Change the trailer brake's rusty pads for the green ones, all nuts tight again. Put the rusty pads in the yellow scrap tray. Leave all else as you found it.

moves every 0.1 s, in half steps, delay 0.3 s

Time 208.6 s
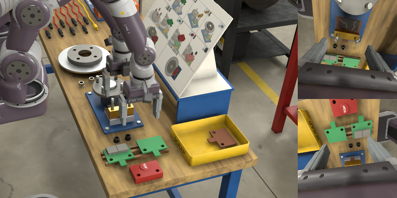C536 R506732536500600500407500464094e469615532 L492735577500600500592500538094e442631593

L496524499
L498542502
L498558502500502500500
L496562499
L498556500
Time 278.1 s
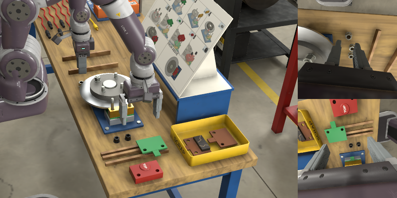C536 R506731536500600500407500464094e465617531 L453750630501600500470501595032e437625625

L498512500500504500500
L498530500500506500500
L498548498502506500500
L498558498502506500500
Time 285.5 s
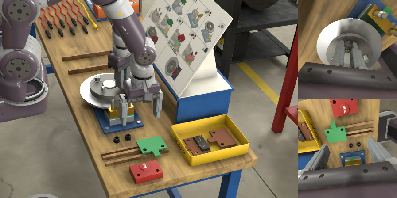C536 R506732536500600500407500464094e466617531 L491745601500600501428501430019e448633605

L496502501500608502500
L498502502500608502500
L498502502500608502500
L498502502500610502500
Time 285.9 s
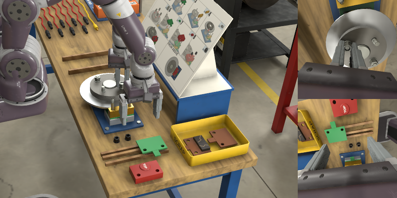C536 R506732536500600500407500464094e466617531 L491745601501600500400501496019e448633605

L498502502502610502500
L498502500502610500500
L498502500500610500500
L498502500500610500500
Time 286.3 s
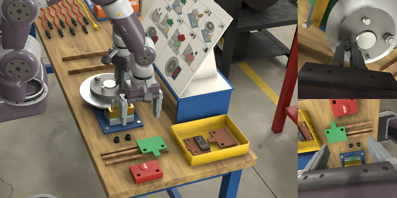C536 R506731536500600500407500464094e466617531 L491745601500600500429501571019e448633605

L498502500500610500500
L498502500500608500500
L498502500502608500500
L498502500502610500500
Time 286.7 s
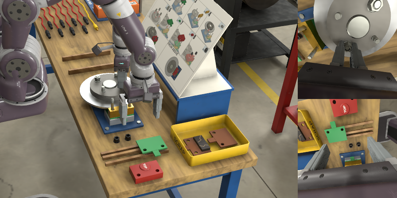C536 R506731536500600500407500464094e466617531 L491745601500600500516500599019e448633605

L498502500500610500500
L498502500500608502500
L496502499500610500500
L496502499500610500500
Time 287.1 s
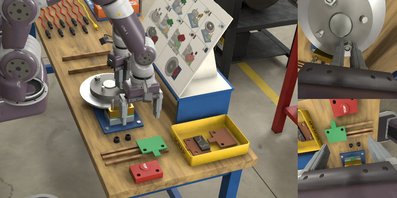C536 R506731536500600500407500464094e466617531 L491745601500600500583500555019e448633605

L496502499500608500500
L496502499500610500500
L496502499500610502500
L496502499500608502500
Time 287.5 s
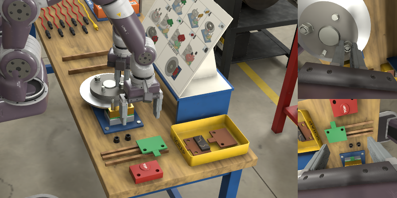C536 R506732536500600500407500464094e466617531 L491745601500600500597500476019e448633605

L496502499500608500500
L496502499500602500513
L496502499500562500500
L498500500500512500500
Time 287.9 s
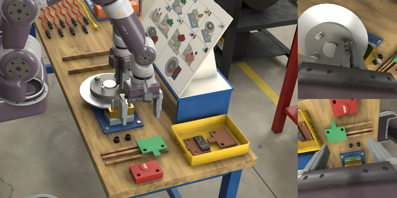C536 R506731536500600500407500464094e466617531 L491745601500600500548500412019e448633605

L498498502500454500500
L498498502500410500500
L498498502500394500500
L498498500500392498500
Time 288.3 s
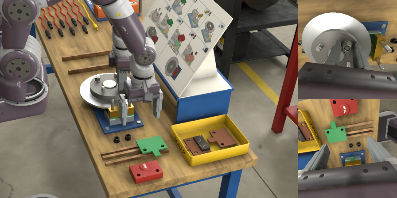C536 R506731536500600500407500464094e466617531 L491746601500600500519500402032e448633605

L498500500500392498500
L498500500500392500500
L498498502500392500500
L498498502500392500500
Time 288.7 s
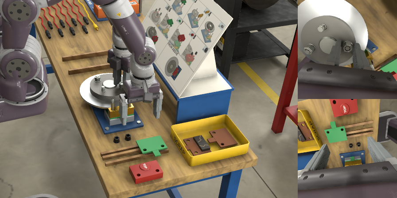C536 R506731536500600500407500464094e466617531 L491746601500600500584500446032e448633605

L498498502500392500500
L498498500500392500500
L498498500500390500500
L498498502500392500500
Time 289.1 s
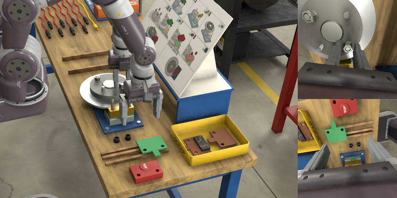C536 R506731536500600500407500464094e466617531 L491746601500600500599500515032e448633605

L498498502500392500500
L498498500500392500500
L498500500500392498500
L498500502500392498500
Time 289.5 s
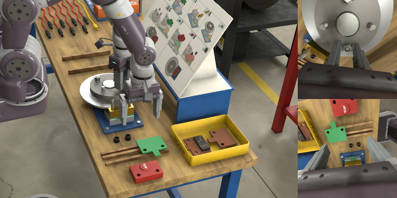C536 R506731536500600500407500464094e466617531 L491746601500600500546500589032e448633605

L498498502500392500500
L498498502500392500500
L498498500500392500500
L498498500500392498500
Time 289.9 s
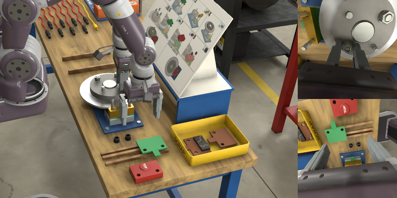C536 R506731536500600500407500464094e466617531 L491746601500600500464500593032e448633605

L498498500500392498500
L496498501500392500500
L498498502500392500500
L498498500500396498500
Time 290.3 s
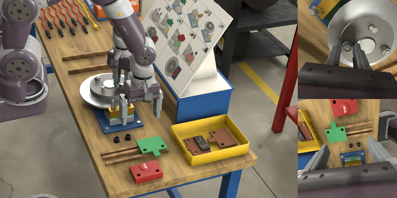C536 R506732536500600500407500464094e466617531 L491746601500600500407500536032e448633605

L498500500500418498500
L498500502500444498469
L498498502500468500500
L498498502500488500500
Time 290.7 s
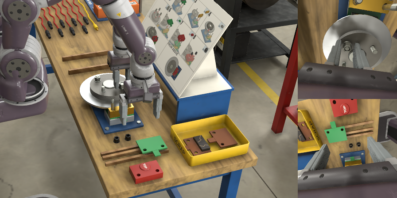C536 R506732536500600500407500464094e466617531 L491746601500600500409500459032e448633605

hold
hold
L498498500500544500500
L498498500500590500500
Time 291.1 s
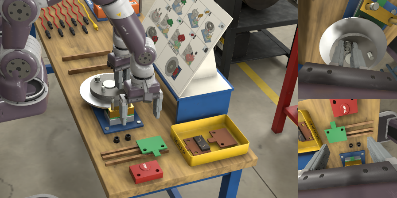C536 R506732536500600500407500464094e466617531 L491746601500600500419500441020e448633605

L498498500500604500500
L498498500500602500500
L498498502500604502500
L498498502500604502500
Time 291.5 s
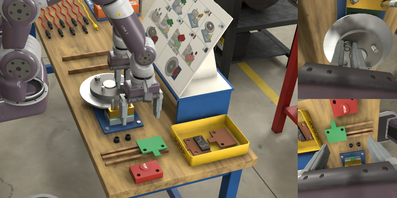C536 R506731536500600500407500464094e466617531 L491746601500600500402500482020e448633605

L498498500500604500500
L498498500500606500500
L498498500500604502500
L498498500500602500500
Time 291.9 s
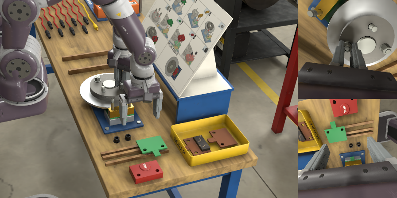C536 R506732536500600500407500464094e466617531 L491746601500600500418500558019e448633605

L498498500500604500500
L498498500500606502500
L498498500500604502500
L498498500500604502500
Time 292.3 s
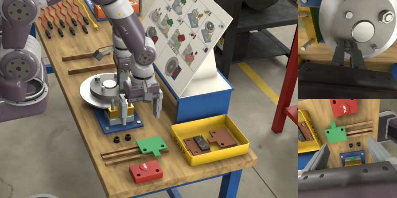C536 R506731536500600500407500464094e466617531 L491746601501600500475500597019e448633605

L498498500500604500500
L498498500500604500500
L498498500500606500500
L498498500500604500500
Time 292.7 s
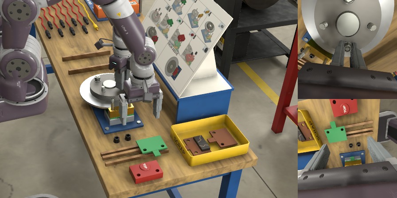C536 R506731536500600500407500464094e466617531 L491746601500600500561500579019e448634605

L498498500500602500500
L498498500500604500500
L498498500500606502500
L498498500500604502500
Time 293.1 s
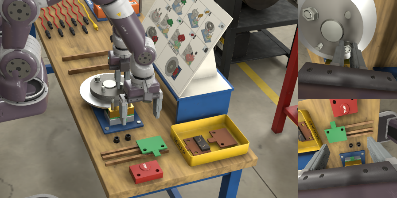C536 R506731536500600500407500464094e466617531 L491746601500600500599500511019e448633605

L498498500500604500500
L498498500500604500500
L498498500500604500500
L498498500500598500513
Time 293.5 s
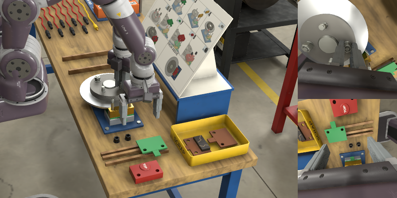C536 R506731536500600500407500464094e466617531 L491746601500600500577500436019e449634605

L498498500500558500500
L498498502500510500500
L498498502500454500500
L496498501500410500500
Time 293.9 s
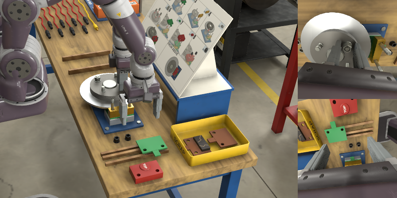C536 R506731536500600500407500464094e466617531 L492746601500600500514500401032e448633605

L496498501500394500500
L498498502500392500500
L498500500500392500500
L498500500500392498500
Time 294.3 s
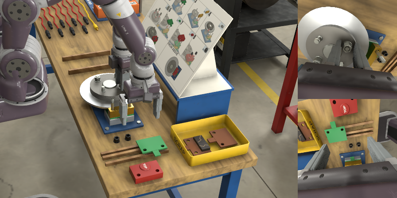C536 R506732536500600500407500464094e466617531 L491746601500600500554500416032e448633605

L498498500500392498500
L498498502500392500500
L498498502500392500500
L498498500500394500500
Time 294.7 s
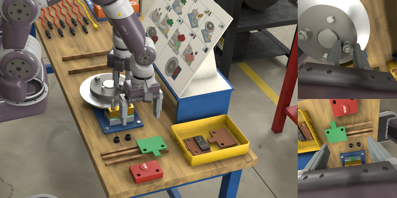C536 R506732536500600500407500464094e466617531 L491746601500600500599500484032e448634605

L496498499500394500500
L498498502500392500500
L498498502500392500500
L498498502500392498500
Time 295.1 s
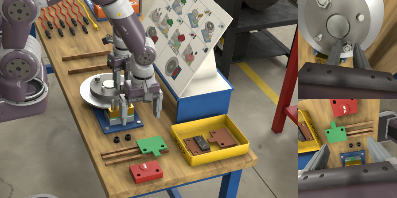C536 R506732536500600500407500464094e466617531 L491746601500600500579500562032e448634605

L498498500500392498500
L498498500500392500500
L498500500500394500500
L498500502500394498500
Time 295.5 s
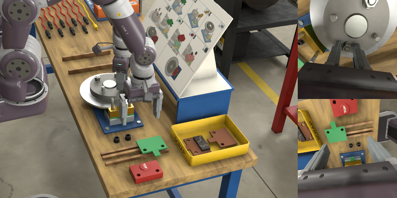C536 R506732536500600500407500464094e466617531 L491746601500600500507500600032e448633605

L498498502500392498500
L496498501500392500500
L498498500500392500500
L498498500500392498500
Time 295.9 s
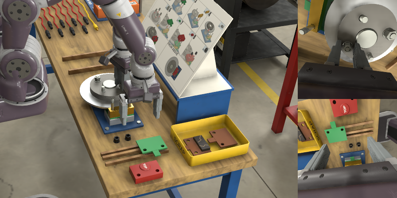C536 R506732536500600500407500464094e466617531 L492746601500600501431500573032e448634605

L498498500500392498500
L498498502500394498500
L498498502500392498500
L498498500500398498500
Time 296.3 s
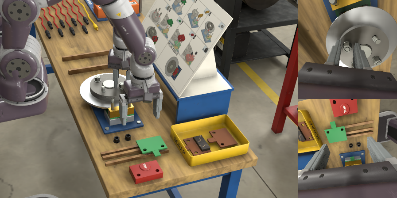C536 R506732536500600500407500464094e466617531 L491746601500600500400500497032e448634605

L498498500500430500500
L498498502500464500469
L498498502500482498500
L498498500500492498500
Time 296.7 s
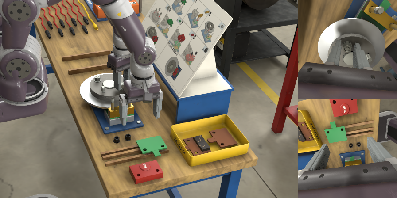C536 R506731536500600500407500464094e466617531 L491746601500600500430500428032e448634605

L498498500500498500500
hold
hold
hold
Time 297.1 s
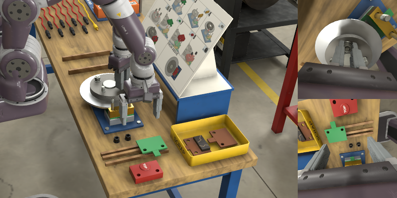C536 R506731536500600500407500464094e466617531 L491746601500600500440500420019e448634605

hold
L498498500500544500500
L498498500500588500500
L498500502500600500500
L498500502500602500500
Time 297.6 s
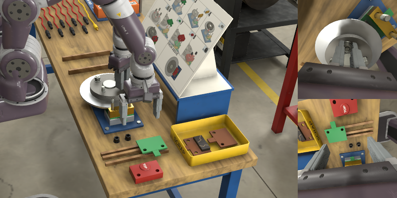C536 R506731536500600500407500464094e466617531 L491746601500600500436500423019e448634605

L498500502500602500500
L498500502500602502500
L498500502500604502500
L498500502500604502500
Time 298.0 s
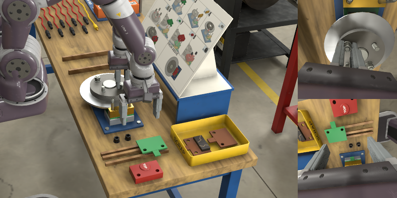C536 R506731536500600500407500464094e466617531 L491746601500600500401500490019e448634605

L498500502500602502500
L498500500500602502500
L498500500500602502500
L498500500500604500500
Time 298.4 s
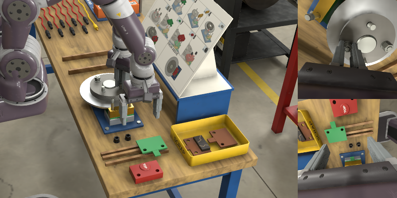C536 R506731536500600500407500464094e466617531 L491746601500600500423500564019e448634605

L498500500500604500500
L498500500500604500500
L498500500500602500500
L498500500500600500500
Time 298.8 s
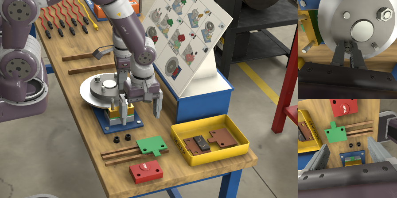C536 R506731536500600500407500464094e466617531 L491746601500600500491500600019e448634605

L498500500500602500500
L498500500500604502500
L498500500500602502500
L498500500500602500500
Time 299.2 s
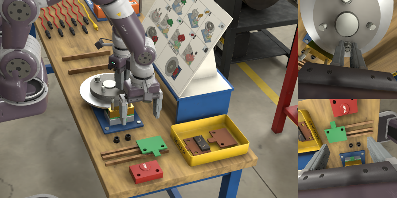C536 R506731536500600500407500464094e466617531 L491746601500600500564500576019e448634605

L498500500500602500500
L498500500500602500500
L498500500500602500500
L498500500500602500500
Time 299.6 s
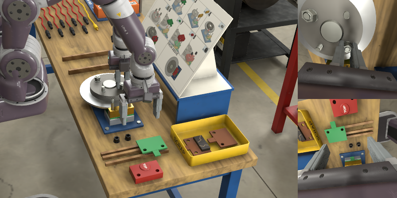C536 R506731536500600500407500464094e466617531 L491746601500600500600500508019e449634605

L498500500500602500500
L498500500500602500500
L496500499500604502500
L496500499500596502513
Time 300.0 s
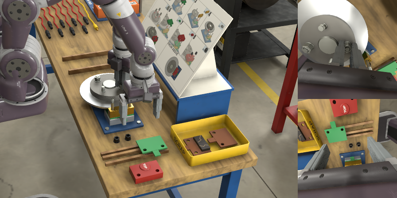C536 R506731536500600500407500464094e466617531 L491746601500600500576500435019e449634605

L496498499500556500500
L498498500500508500500
L498498502500454500500
L498500502500412500500
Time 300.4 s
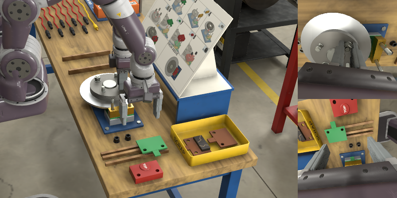C536 R506732536500600500407500464094e466617531 L491747601500600500514500401032e449634605

L498498502500396500500
L498498500500396500500
L498498500500396500500
L498498502500394498500
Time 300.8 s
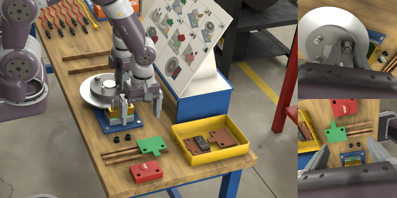C536 R506731536500600500407500464094e466617531 L491747601500600500545500411032e449634605

L498498502500396498500
L498498500500394500500
L498498500500394500500
L498498502500394500500
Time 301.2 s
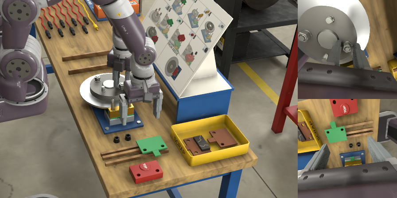C536 R506732536500600500407500464094e466617531 L491746601500600500598500480032e449634605

L498500502500394500500
L498500500500396500500
L496498499500396500500
L498498502500394498500
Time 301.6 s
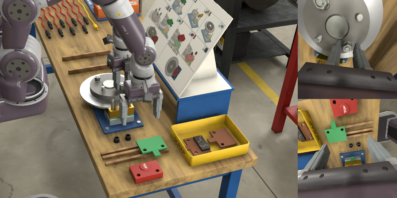C536 R506732536500600500407500464094e466617531 L492746601500600500581500558032e448634605

L498498502500394498500
L498498500500396500500
L498498500500396500500
L498498502500394500500
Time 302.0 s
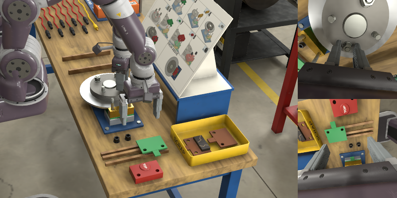C536 R506732536500600500407500464094e466617531 L491747601500600500523500597032e449634605

L498498502500394498500
L498498502500400498500
L498498500500430500500
L498498500500464500469
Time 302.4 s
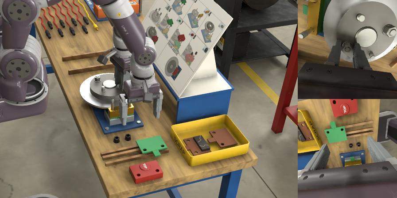C536 R506732536500600500407500464094e466617531 L491746601500600500438499578032e449634605

L498500500500484498500
L498498502498492498500
hold
L498498500500500500500
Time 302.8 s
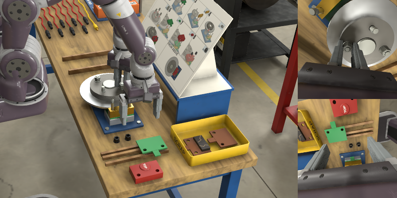C536 R506731536500600500407500464094e466617531 L491746601500600501410499543019e449634605

hold
hold
hold
hold
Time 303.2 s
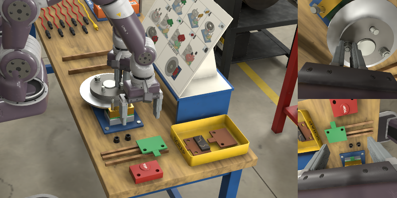C536 R506731536500600500407500464094e466617531 L491746601500600500409500540019e448634605

L498498500500546500500
L498498500500592500500
L498498500500608500500
L498498500500608500500
L498498500500606502500
